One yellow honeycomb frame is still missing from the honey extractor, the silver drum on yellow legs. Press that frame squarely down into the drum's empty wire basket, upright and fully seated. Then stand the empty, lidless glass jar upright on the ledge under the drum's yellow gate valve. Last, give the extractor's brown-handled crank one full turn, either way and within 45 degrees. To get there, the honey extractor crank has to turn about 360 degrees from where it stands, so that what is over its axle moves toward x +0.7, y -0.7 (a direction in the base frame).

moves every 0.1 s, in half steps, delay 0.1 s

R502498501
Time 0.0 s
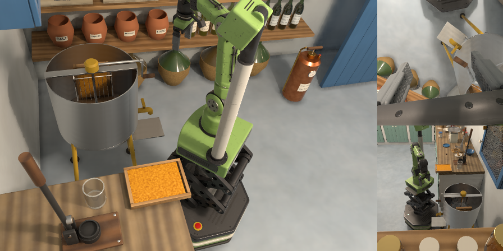C550 R515736556500600500450500413094e552673503

R502504501
R503518499e500518500
R503534499e500536500
R503546499e500546500
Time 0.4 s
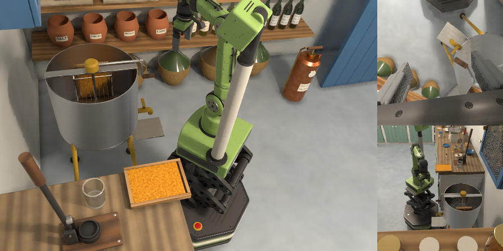C550 R515742556500600500450500413094e552677503

R502548501e500544500
R502544501e500544500
R502538501e500544500
R500530500e500542500
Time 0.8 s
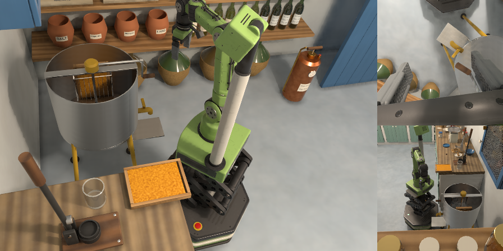C550 R515751556500600500450500413094e552686503

Re501528498
R503502499
hold
hold
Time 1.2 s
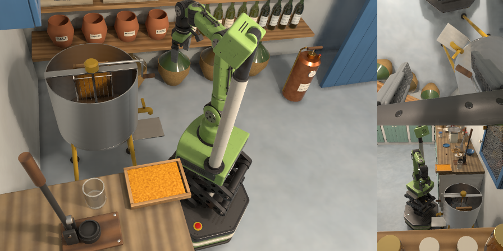C550 R515753556500600500450500413094e552690503

R502500501
R503500499500500500497
R499504483494498500500
R499510460487494500492
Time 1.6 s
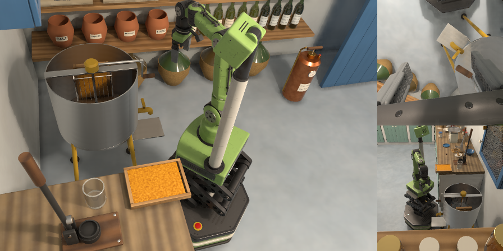C550 R515754554500600497451498413086e552690502

R496518431479488499500
R494522407472484501495
R496526395468484502500
R496526393466484501494
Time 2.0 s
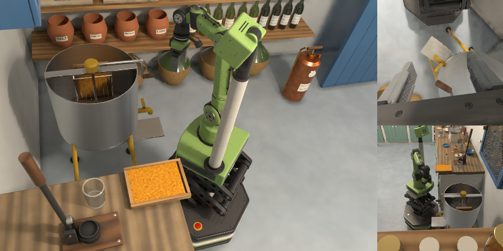C550 R514758537502598481460483410081e553690502

R494526392466484499500
R494528392466482499495
R496526395466482501500
R496524395464484500496
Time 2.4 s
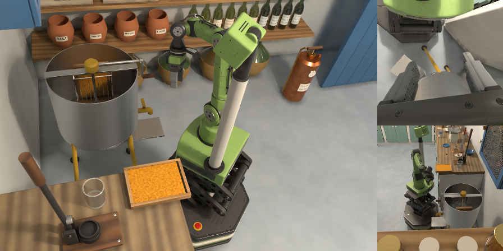C550 R512764514506591459471462412070e551690503

R494524399464484500500
R495522403466484501497
R496520408466484501500
R497520410466482499500
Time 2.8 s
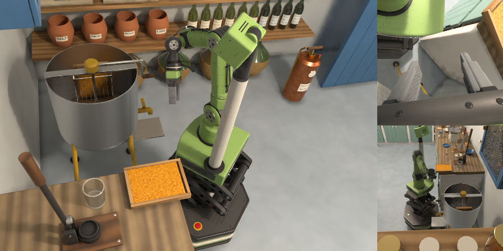C550 R511769494512578439481442421063e546691507

R497518415466484499500
R496516418466484501496
R497516423466484501500
R497516429466486501500
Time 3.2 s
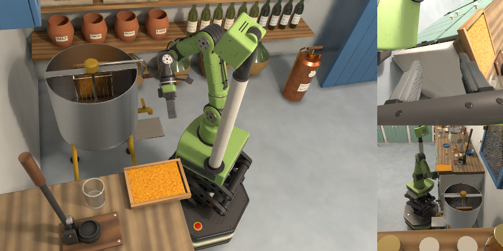C550 R510774474523559422491422438059e535695513

R497514434466486501500
R497512435466486499500
R498512438466486499500
R497512442468486502500
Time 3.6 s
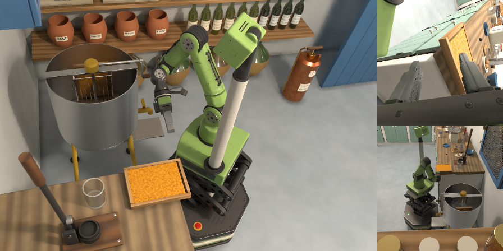C550 R509776462531541414495410456059e520704519

R498510444468486502500
R498510444466486499500
R499510447466486499500
R498512449466486501500
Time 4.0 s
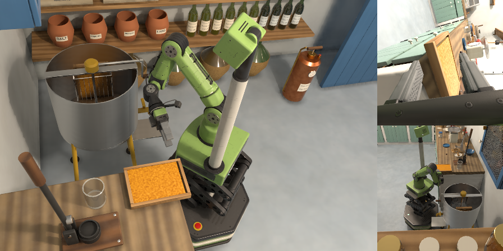C550 R508779449542516411499402482059e503718522

R508520452468486502500
R519528456470488500500
R530532474479492499500
R535530495
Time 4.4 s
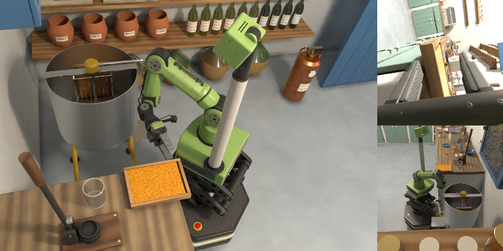C550 R512786441549499413499400500059e490736520

R529520508
hold
R504500501
hold
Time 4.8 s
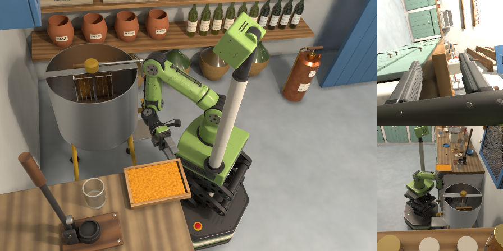C550 R515788442549500413499400500059e489738520

hold
hold
hold
R504496501
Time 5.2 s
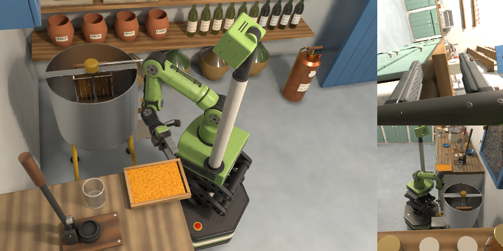C550 R515788442549500413499400500059e490738520

hold
hold
hold
R507498492499500502497
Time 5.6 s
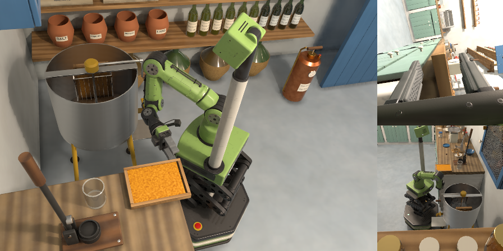C550 R515787442549500413499400500059e490737520

R514498484499498502495
R520498473
R524498466
R527500463
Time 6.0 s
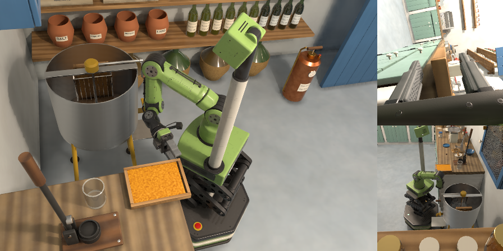C550 R519787435550500413500400500054e488738516

R527500465500500500496
R522498472
R518498479
R510498489
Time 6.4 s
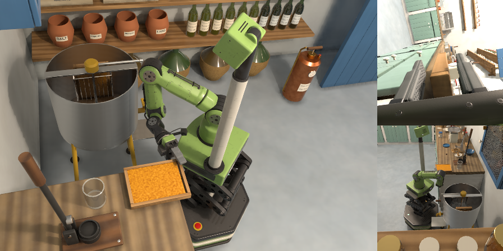C550 R523788430550499413500400501050e486739510

R505498498502498501500
hold
R502498501500500500460
R502498501500500500460
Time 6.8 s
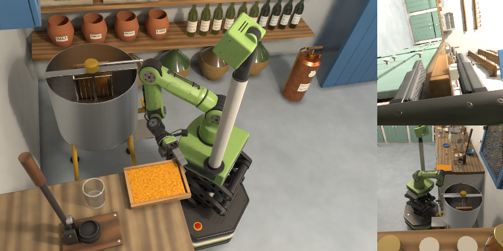C550 R523788429550500414500400500050e486739510

R502498501499500502460
hold
R502498501500500500460
R502498501500500500467
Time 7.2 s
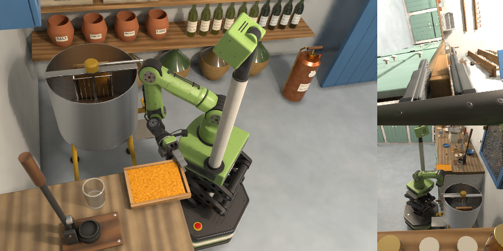C550 R523788429550500414501400500028e486739510

hold
hold
hold
hold
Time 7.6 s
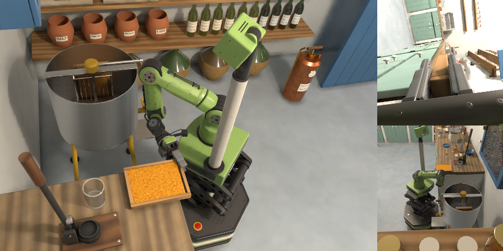C550 R523788429550500414501400500028e486739510

R499482502503500492500
R497464501504502482500
R495444502507502473500
R490432503509502467500
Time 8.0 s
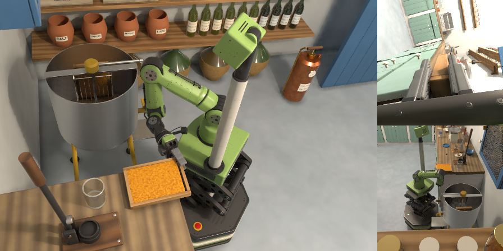C550 R522779429550497414486401495028e488735510

R484426503508502465500e524468523
R480424502506504464500e524476529
R475426500506504464500e521482531
R470430496506502464500e517492536
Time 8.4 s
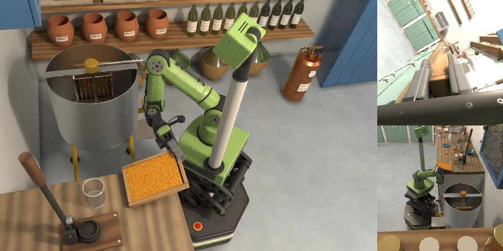C550 R517764429547490412459410488028e494727515

R465432492506500464500e513502536
R461436491506502464500e509506530
R457440490506502464500e504504518
R453442488508502465500e500508513
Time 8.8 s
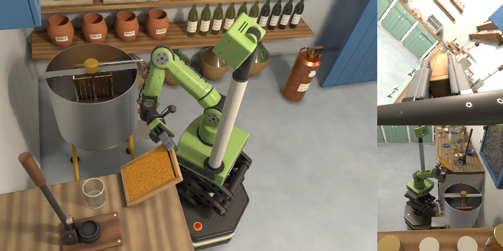C550 R507752427544485411436425481028e496727521

R449446487507502467500e497514514
R446450486506502464500e494514506
R444454485506502464500
R442460484508502465500
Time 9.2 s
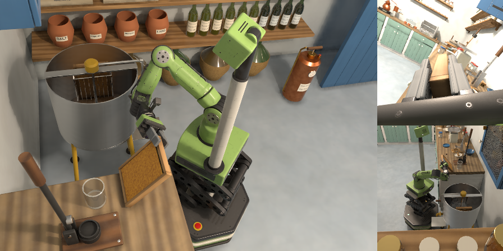C550 R497743424539480410420444477028e495729522

R440464484508502465500
R436468482508502465500
R434474482508502465500
R432480481508504465500
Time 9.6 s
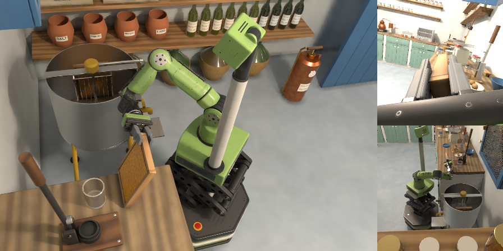C550 R481736420533477408407473474028e492733520

R432486481508504465500
R434492484507502467500
R446496486505502472500
R461500491505502480518
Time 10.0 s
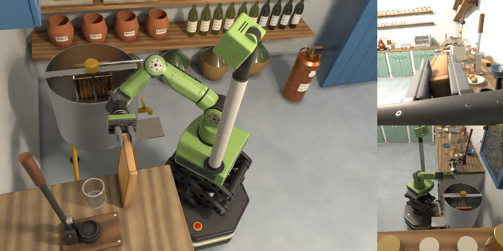C550 R468734416526475407403497474028e488739516

R480502495501500490500
hold
hold
hold
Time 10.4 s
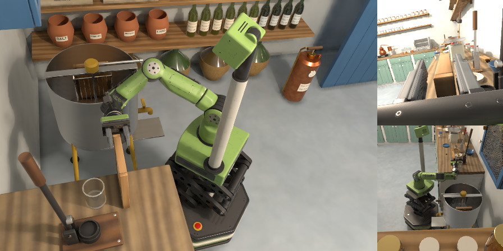C550 R466735416525475407403500474046e487741515

hold
R504498501502500501500
R504500499508500503500
R504500495517500506500
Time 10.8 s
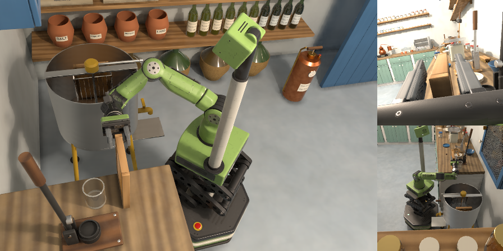C550 R466735416526479406403500474046e487740516

R505502491527500507500
R506504489533500509500
R506506489537502510500
R506508489539500511500
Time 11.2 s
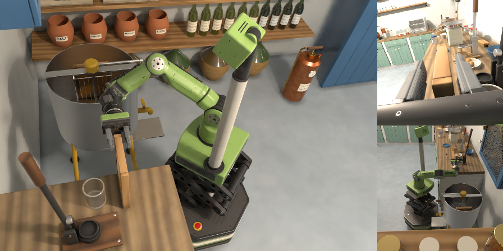C550 R466737414526500403403500474046e492730513

R508506490539500511500
R506508489537500510500
R506508487537500510500
R507508486539500511500
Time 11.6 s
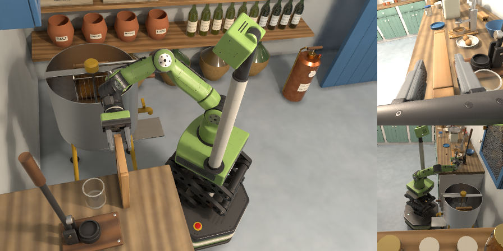C550 R467739411525532409403500474046e496721507

R508508484539500511500
R508508484539500511500
R508508484537500510500
R508510482537500510500
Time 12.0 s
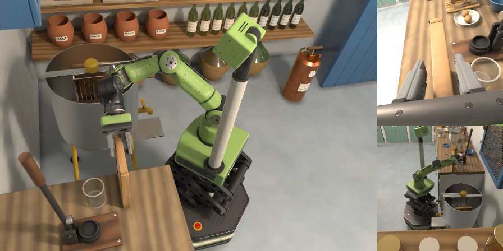C550 R468742407522558421404500474046e500715497

R508510482539500511500
R508508482536500512500
R507504486530500510500
R505502491521502507500
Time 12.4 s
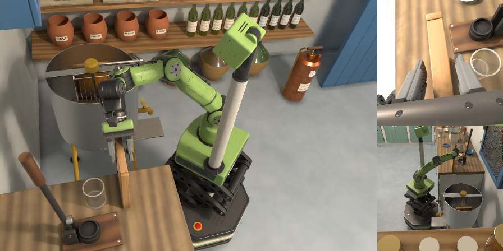C550 R469743404518575436404500473046e503712485

R504500495511502504500
R504498499
hold
R501498503500500500460
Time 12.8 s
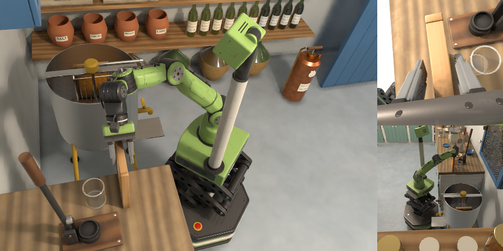C550 R469744403516579440403500474046e504712482

R502498501500500500460
R504498501500500500460
hold
hold
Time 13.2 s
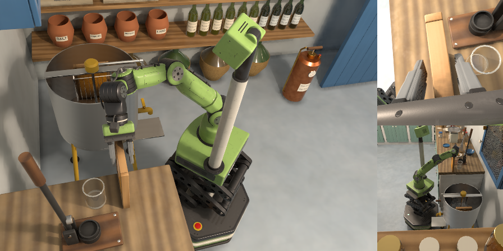C550 R469744403516579440403500474033e504712482

R502498501500500500467
hold
hold
hold
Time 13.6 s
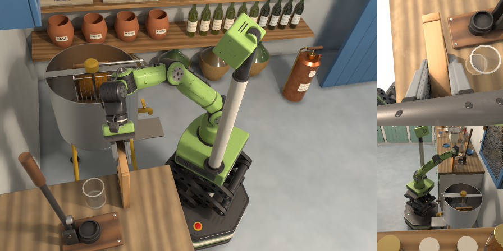C550 R469744403516579440403500474028e504712482

hold
R504476501
R501452504
R491434527499510502500
